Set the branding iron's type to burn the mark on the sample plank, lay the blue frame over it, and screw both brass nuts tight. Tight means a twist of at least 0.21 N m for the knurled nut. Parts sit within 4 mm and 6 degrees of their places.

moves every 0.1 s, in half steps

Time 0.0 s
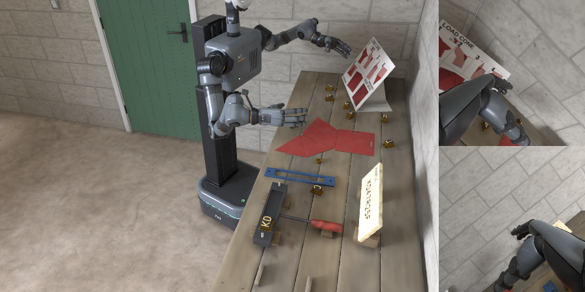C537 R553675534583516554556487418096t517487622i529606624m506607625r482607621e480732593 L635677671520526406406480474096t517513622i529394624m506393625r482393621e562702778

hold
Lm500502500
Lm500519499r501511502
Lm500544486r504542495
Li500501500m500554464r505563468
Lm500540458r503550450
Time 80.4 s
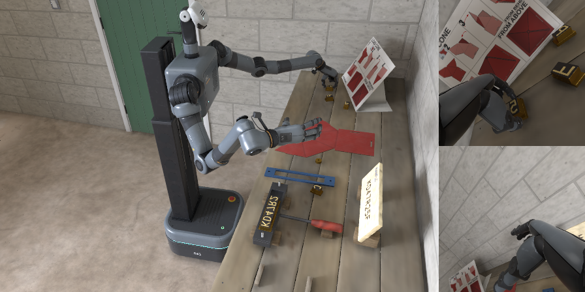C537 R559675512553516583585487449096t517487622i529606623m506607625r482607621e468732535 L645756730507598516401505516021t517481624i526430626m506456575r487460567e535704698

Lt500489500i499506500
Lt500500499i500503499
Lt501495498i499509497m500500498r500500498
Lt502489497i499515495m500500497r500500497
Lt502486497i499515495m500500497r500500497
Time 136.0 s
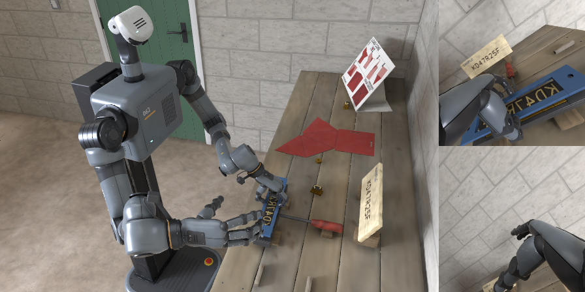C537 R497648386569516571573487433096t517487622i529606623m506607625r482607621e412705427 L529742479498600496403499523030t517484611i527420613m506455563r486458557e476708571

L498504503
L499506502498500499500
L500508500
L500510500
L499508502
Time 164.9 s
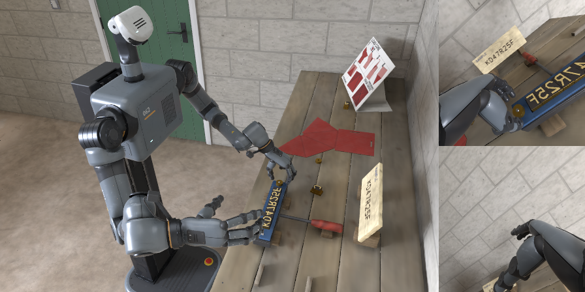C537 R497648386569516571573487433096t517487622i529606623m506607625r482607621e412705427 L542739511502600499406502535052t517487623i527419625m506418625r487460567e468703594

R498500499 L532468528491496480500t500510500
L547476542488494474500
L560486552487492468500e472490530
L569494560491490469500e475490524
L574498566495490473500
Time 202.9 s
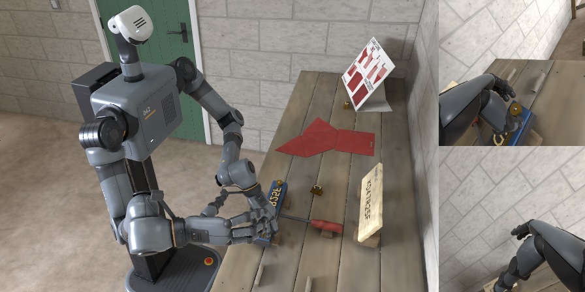C537 R499648387568516572573487433096t517487622i529606623m506607625r482607621e412704427 L518740448501600498433502574052t518487623i527420625m506417625r487458562e495697557

L525456520480478487500t499502500i500499500m500501500r500501505
L533464530474468486500t500498500
L538474538471462486500m500503500r500500502
L542482546471458486500
L543486551471456489500
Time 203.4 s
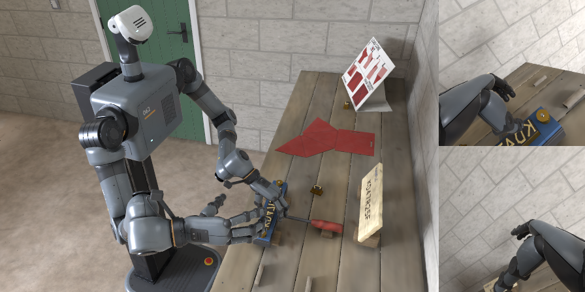C537 R499648387568516571573487433096t517487622i529606623m506607625r482607621e412704427 L529732457518596476415527545049t517486623i526421625m506420624r487459566e488702567

L541490559475452494500e458520533
L538494567479450499500e462516526
L536496577487450506500e464514520
R502500501 L532500584495450511500e466514512
L527502588502450515500e471512505
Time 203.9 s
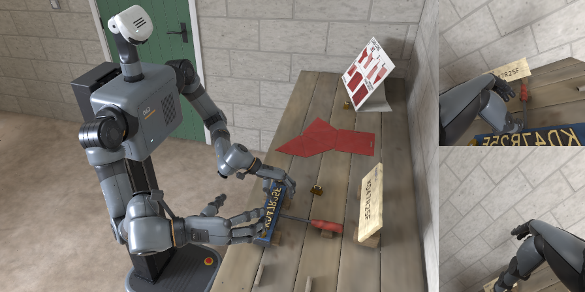C537 R499648387568516571573487433096t517487622i529606623m506607625r482607621e412704427 L538730478527593475404527498049t517486623i526421625m506420624r487459566e477706574

R500500500 L521504591508452521500e478510498
L517508593513454527500e485508493
L513514591519458531500e492506490
L510518589520464532500e495502490
L507522583520470529500e496502495
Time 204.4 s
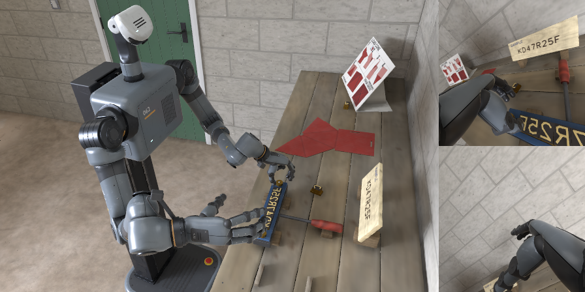C537 R499648387568516571573487433096t517487622i529606623m506607625r482607621e412704427 L541733503508600495407505462049t517486623i526421625m506420624r487459566e473708574

L505522560513480520500
L504520535507490511500
L503514521506496506500
L501506510
L501502503
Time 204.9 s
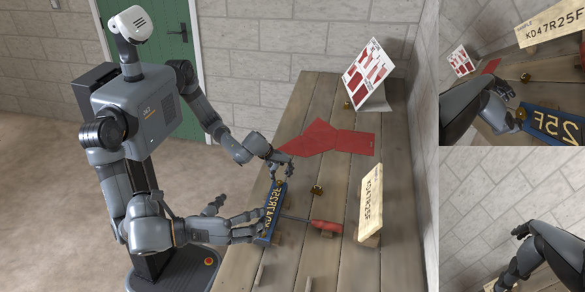C537 R499648387568516571573487433096t517487622i529606623m506607625r482607621e412704427 L542737511500600501410500456049t517486623i526421625m506420624r487459566e472708574

hold
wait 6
L501500498
hold
hold
L497520498t500499500i500501500m500501500
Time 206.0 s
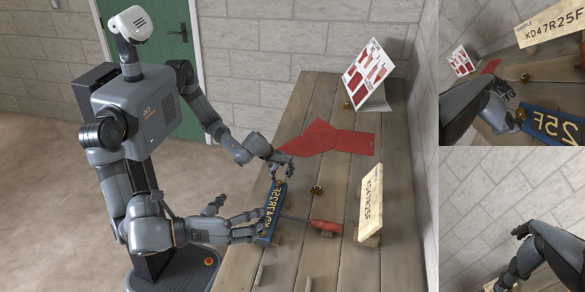C537 R499648387568516571573487433096t517487622i529606623m506607625r482607621e412704427 L542737511500600501410500456049t517486623i526421625m506420624r487459566e472708574

L494536494497500501500t500495500i500505500m500505500
L495534497
L498524499i500505500m500505500
Lt500497500i500505500m500505500
Lt500497500i500505500m500505500
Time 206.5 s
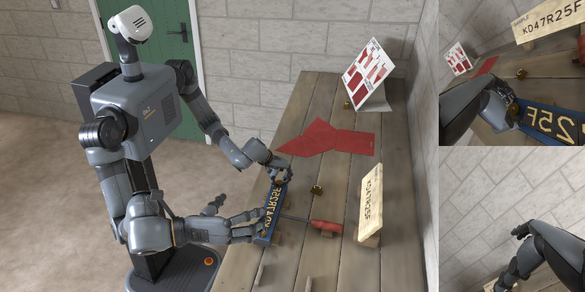C537 R499648387568516571573487433096t517487622i529606623m506607625r482607621e412704427 L541744510500600500410500456036t517480623i526427625m506428624r487459566e470709574

L499504497i499505500m500505500
L498504499500502500500t500497500i499506500m500505500
L498504499500514500500t500497500i499506500m500505500
R500500500 L498504499502526501500t500497500i499506499m500505500
L498504499499532502500t500496500i499506499m500505500e507488538
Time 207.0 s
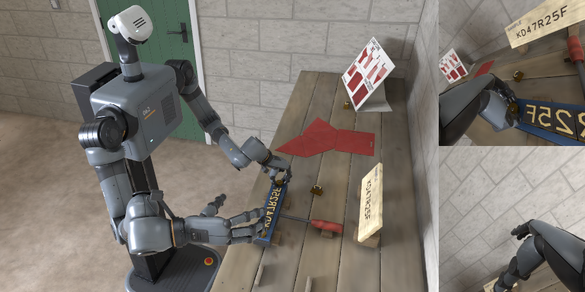C537 R499648387568516571573487433096t517487622i529606623m506607625r482607621e412704427 L541744510500600500405500468024t517476623i525435624m506436624r487459566e470708577

L499502502499534502500i499505500m500505500
L499502502500534500500t500501500i500504500m500499500
L497502501500532500500i500502500
L497502501500532500500t500484496i500506497m500507497r500500499
L499502502500534500500t502469490i499514495m500516494r500500497
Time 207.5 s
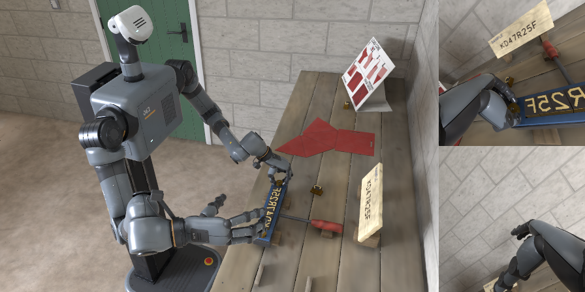C537 R499648387568516571573487433096t517487622i529606623m506607625r482607621e412704427 L541744510500600500400500499019t518474623i525438624m506437624r487459566e472705587

L499502502500534500500t504459482i498520492m500521490
L500502500500530500500r500500497
L500502500500518500500r500500497
Li498520492m500520490r500500497
L501502498500502500500r500500497
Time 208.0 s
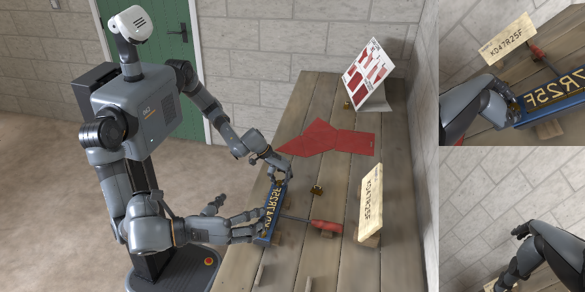C537 R499648387568516571573487433096t517487622i529606623m506607625r482607621e412704427 L541744510500600500401500516017t520472623i525439624m506438624r487459561e473702593

L499502497
L499502497500504500500t501462483r500499497
L499502497500514500500
L499502497500526500500e513480525
L499502497500532500500r500499499
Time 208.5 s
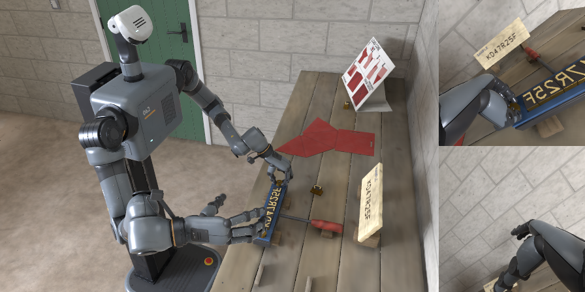C537 R499648387568516571573487433096t517487622i529606623m506607625r482607621e412704427 L541744510500600500403500526016t520471623i525439624m506438624r487458558e474700596

L499502497500534500500
L499502497500532500500
R500500500 L500502500500532500500t499463483
R502500501 L501502503500532500500
L501502503500532500500
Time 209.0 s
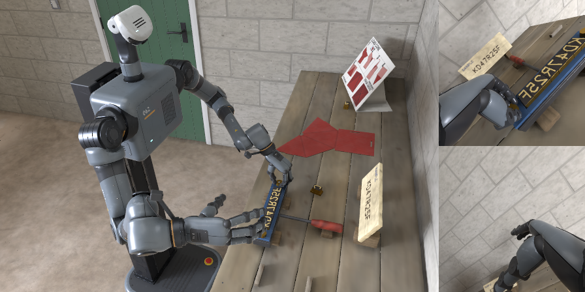C537 R499648387568516571573487433096t517487622i529606623m506607625r482607621e412704427 L540744509500600500417500556013t521470623i524443623m506438624r486457557e478693602

L501502503500532500500
L502502504500530500500t498464483i499513494m500522489
L502502504500520500500
L502500501500492500500
Lt496465483i499511495
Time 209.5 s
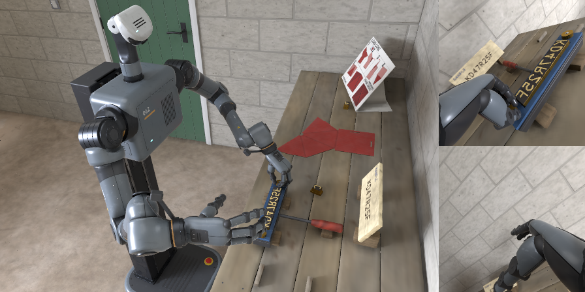C537 R499648387568516571573487433096t517487622i529606623m506607625r482607621e412704427 L540744508500600500424500565008t519468622i524449621m506437624r486457557e480690605

hold
Li500503499m500524488
Li500499501m500524487
L503502502500500500500
hold
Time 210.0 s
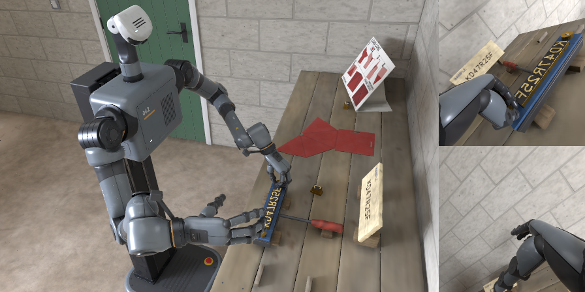C537 R499648387568516571573487433096t517487622i529606623m506607625r482607621e412704427 L539744508500600499424501566006t517467622i524452620m506437625r486457557e480690604

hold
Lt501469485i500505497
L502500501500500500500
hold
Lt502466484i500506498m500527486
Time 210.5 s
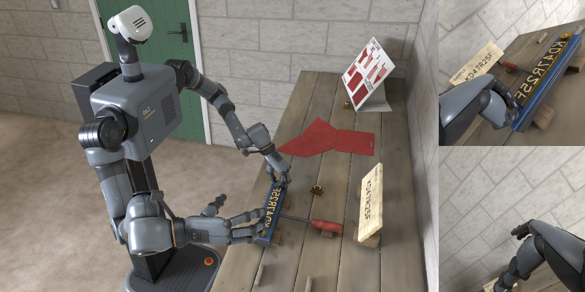C537 R499648387568516571573487433096t517487622i529606623m506607625r482607621e412704427 L539744508500600499425501566004t516466622i523455618m506437625r486457557e479690604

hold
L500500500500500500500
hold
Li500505497m500529485
hold
Lt504467485i500505498m500526487
L507502507502498501500t501484494i500502499m500514494
L514502511503496502500t500501500i500499500m500500499
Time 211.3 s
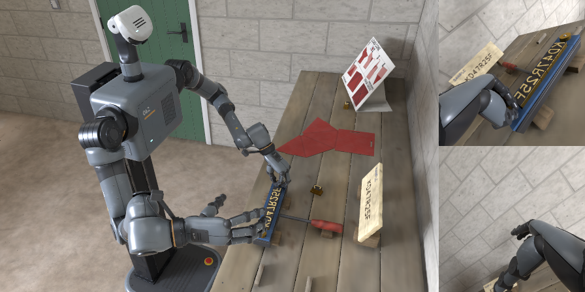C537 R499648387568516571573487433096t517487622i529606623m506607625r482607621e412704427 L539744507500600499425501566003t515467622i523457619m506437625r486457557e479690604

L516502512i500498500m500499500
Lt499501499i500497500m500498500
R505500503 L510502511m500498500
Lt498501499i500496501m500497500
R505500503 Lt498506501i502481505m500492500r500501504
